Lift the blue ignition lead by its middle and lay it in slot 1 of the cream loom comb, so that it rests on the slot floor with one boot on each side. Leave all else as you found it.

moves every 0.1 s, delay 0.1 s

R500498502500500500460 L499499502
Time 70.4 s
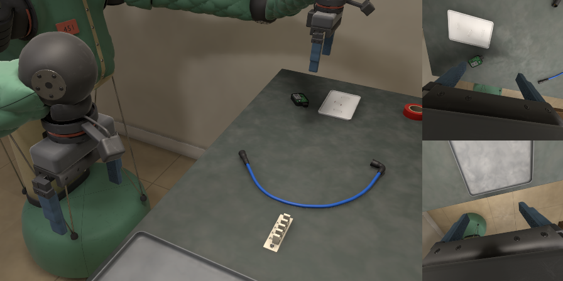C534 R454604360500600500453500412110e339600367 L569601484500600500453500412110e545596598

R507500504500499500460e512500499
R520502509500498500460e521494497 L500498501
R535504515500496500460e533489496
R547506520500495500466e541486496 L500499501
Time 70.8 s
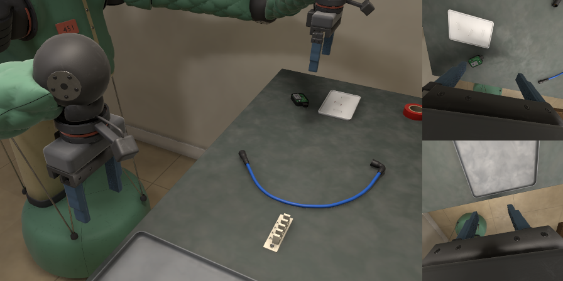C534 R459606362500600500455500411054e342599367 L569600484500600500453500412110e545596598

R553507522500493500500e549484498
R554507523499492499500e547481499
R552507522499492499500e549481501
R553508522500492499500e554491504
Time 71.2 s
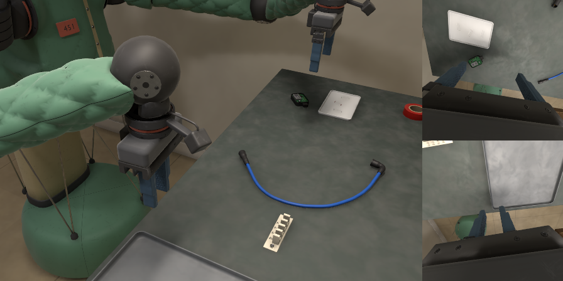C534 R481609370499600500464500407030e358591366 L569601484500600500453500412110e545596598

R555507522500492499500e558499507 L499497501
R555509523500491499500e557500509
R554509523500491500500e557494511 L499500501
R554507522500491499500e555493513
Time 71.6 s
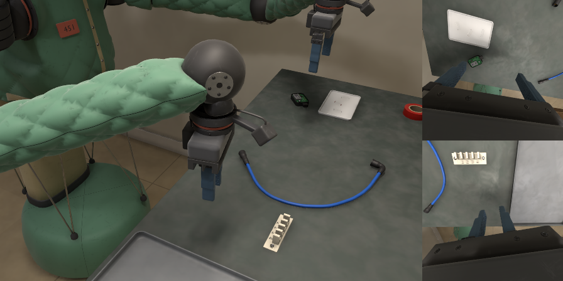C534 R503614378499600500475500403030e378588367 L569601484500600500453500412110e545596597

R553506522499492499500
R552508522499492499500
R554510523500492499500
R552513521500493500500
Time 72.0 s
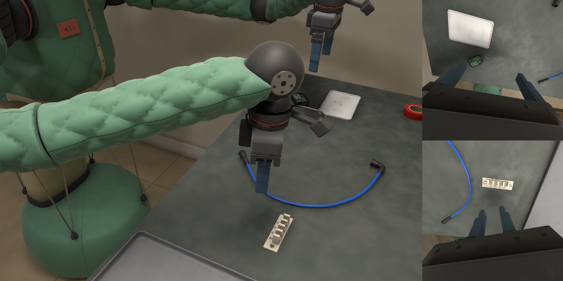C534 R525617387500600500487500401030e399586373 L569601484500600500453500412110e545596598

R550519521500493500500
R547524520499494499500
R537526516499496499500
R524523511500498499500
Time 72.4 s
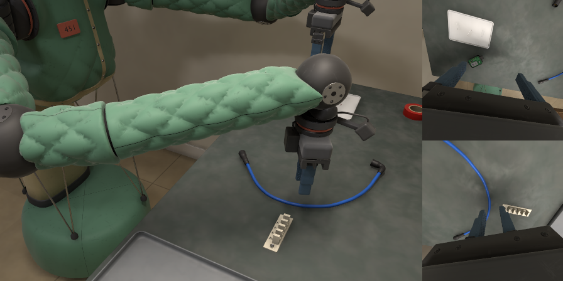C534 R546626394499600500495500400030e419588382 L569601484500600500453500412110e545596597

R513516506500499499500
R504507502
R500500501 L499498501
hold
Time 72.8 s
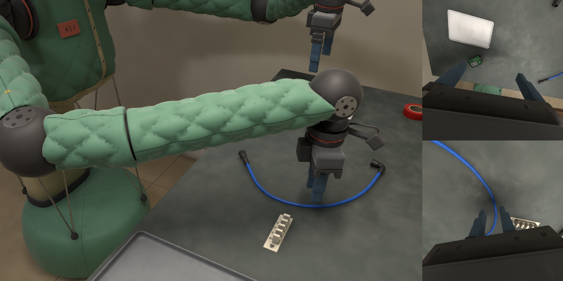C534 R551632396500600500497500400030e425590386 L569601484500600500453500412110e545596597

hold
R500498501
hold
R499496502
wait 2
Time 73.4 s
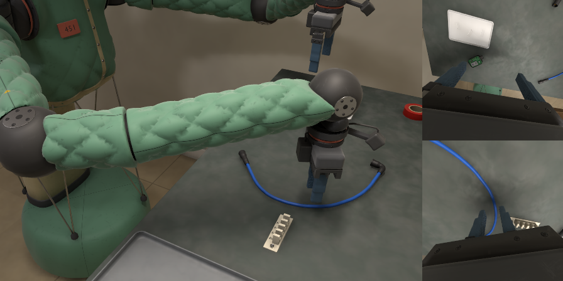C534 R551632396500600500497500400030e425591385 L569601484500600500453500412110e545596597

hold
R500504499
R501510497
R501515497
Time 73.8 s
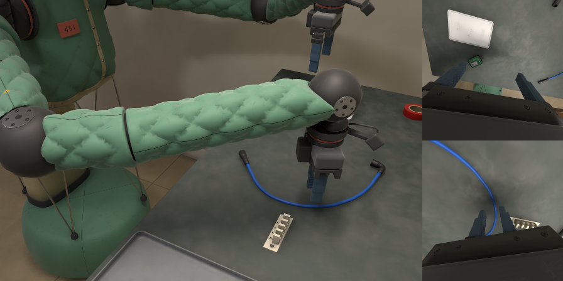C534 R551633396500600500497500400030e424591385 L569600484500600500453500412110e545596597

R501515498
R499513499
R499509500
R499503501
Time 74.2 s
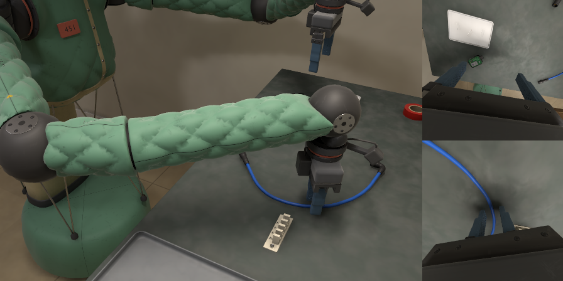C534 R551639395500600500497500400030e424593386 L569601484500600500453500412110e545596597

hold
R500498502500500500470
hold
hold
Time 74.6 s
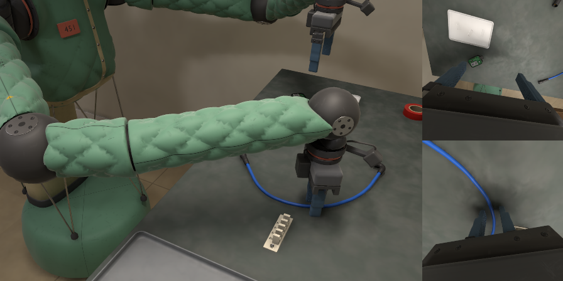C534 R551640395500600500497500400022e424594386 L569600484500600500453500412110e545596597

hold
hold
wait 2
R499490500
R499481500
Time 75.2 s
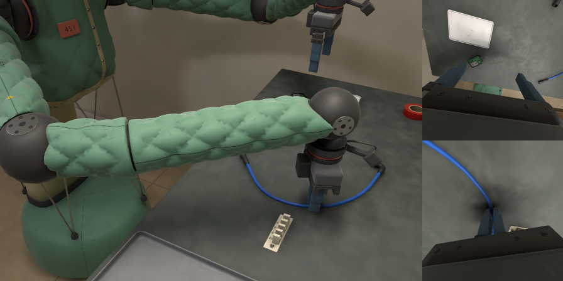C534 R551640395500600500497500400006e424594386 L569601484500600500453500412110e545596597

R498469500500503500500
R497464499500507500500
R493460492500511500500
R488465485500512500500
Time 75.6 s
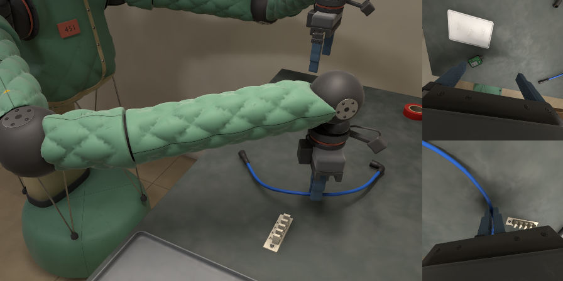C534 R551630394500600500492500400006e424590385 L569601484500600500453500412110e545596597

R481478476500512500500
R478495471500512500500
R480513474500511501500
R486523482500509501500
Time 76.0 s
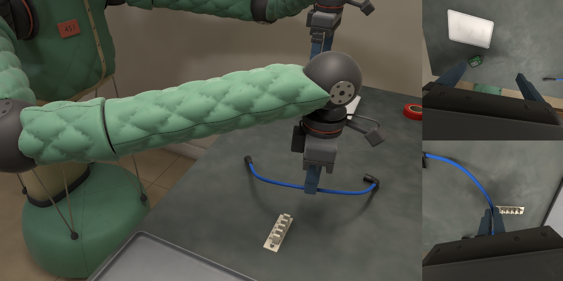C534 R544621385500600500476500403006e418586382 L569600484500600500453500412110e545596597

R492525491500506500500
R496519496
R498509499
R499502501 L499498502
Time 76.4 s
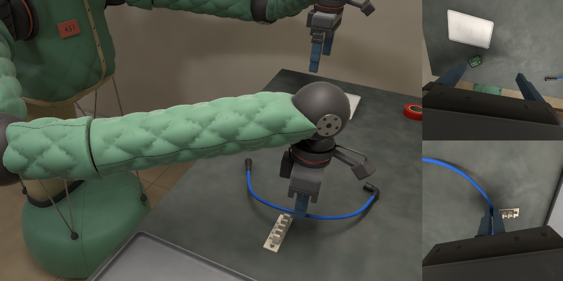C534 R540631380500600501467501406006e414590380 L569601484500600500453500412110e545596597

hold
hold
hold
hold
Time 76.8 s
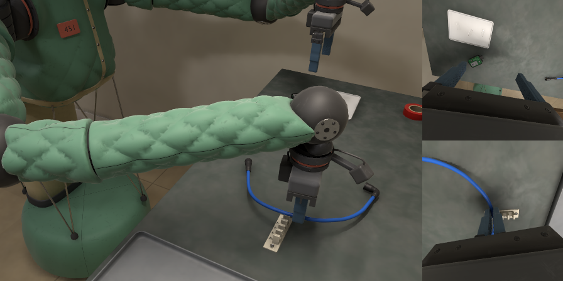C534 R540632380500600500467500406006e414591379 L569600484500600500453500412110e545596597

hold
R500498503
hold
hold
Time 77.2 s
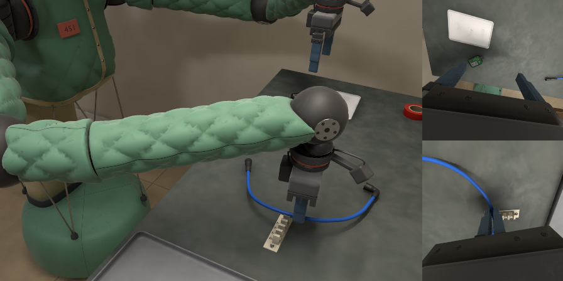C534 R540632380500600500467500406006e414591379 L569601484500600500453500412110e545596597

hold
R499501501
R499505500
R499508501
R499509501
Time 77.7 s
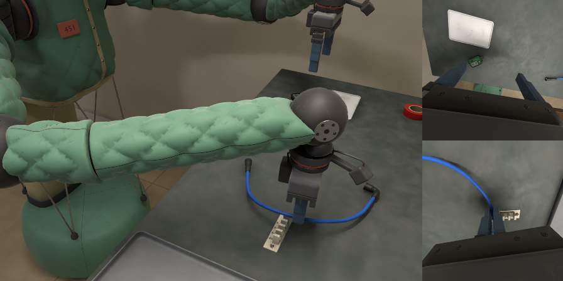C534 R540633380500600500467500406006e414591379 L569601484500600500453500412110e545596598

R499508501
R499506501
R500502502
hold
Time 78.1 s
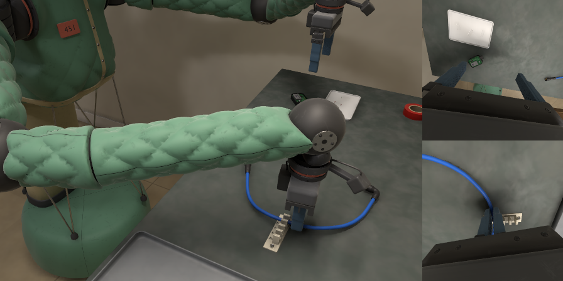C534 R540637380500600500467500406006e413593379 L569601484500600500453500412110e545596598

hold
hold
hold
hold
R499499501
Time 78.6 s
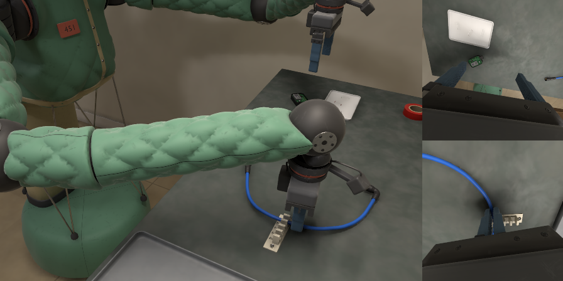C534 R540637380500600500467500406006e413593380 L569601484500600500453500412110e545596597

hold
R499498501
hold
hold
R499499501499500500526
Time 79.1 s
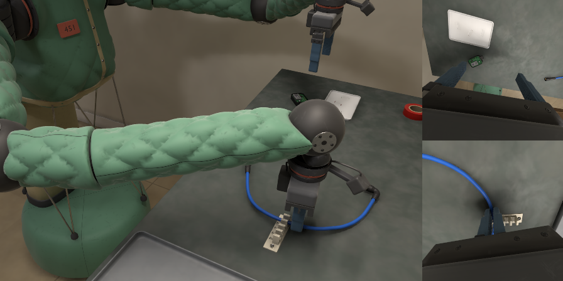C534 R540637380500600500467500406006e413593379 L569601484500600500453500412110e545596598

hold
hold
hold
hold
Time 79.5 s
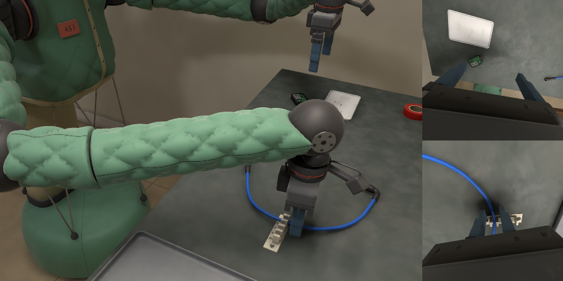C534 R540638380500600500467500406032e413593379 L569601484500600500453500412110e545596597

hold
R500491501
R500479501
R498465503
R494455505
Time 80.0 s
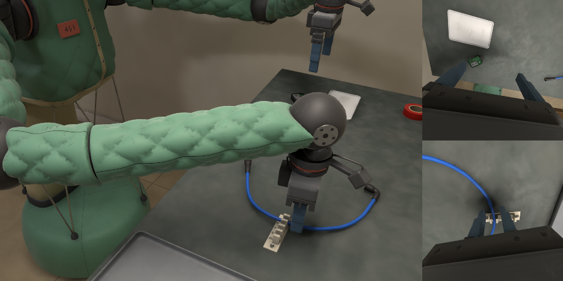C534 R540633380500600500467500406032e413592379 L569601484500600500453500412110e545596598

R491454507
R489460508
R490474507
hold
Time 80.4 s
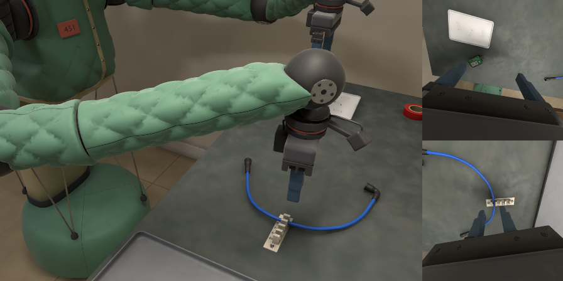C534 R537616382500600500467500406032e412585378 L569600484500600500453500412110e545596598

R498497501
hold
hold
hold
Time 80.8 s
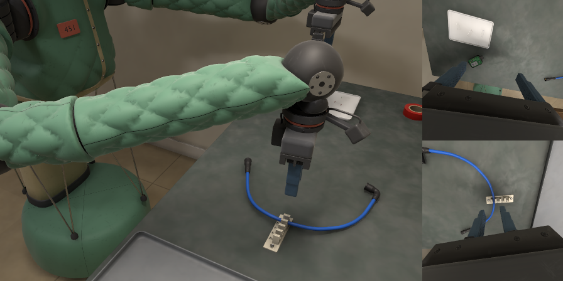C534 R536615382500600500467500406032e411584378 L569601484500600500453500412110e545596597

hold
hold
hold
hold
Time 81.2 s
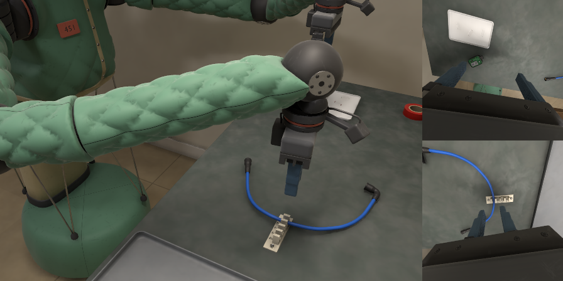C534 R536615382500600500467500406032e411584378 L569600484500600500453500412110e545596597

hold
hold
hold
hold
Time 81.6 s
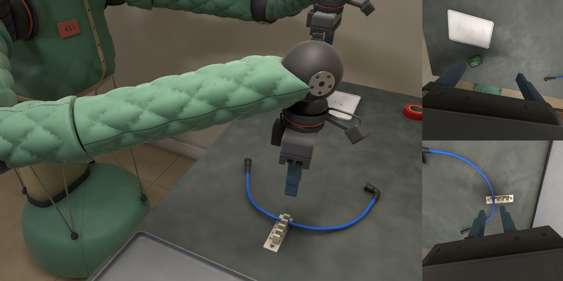C534 R536615382500600500467500406032e411584378 L569601484500600500453500412110e545596597

done
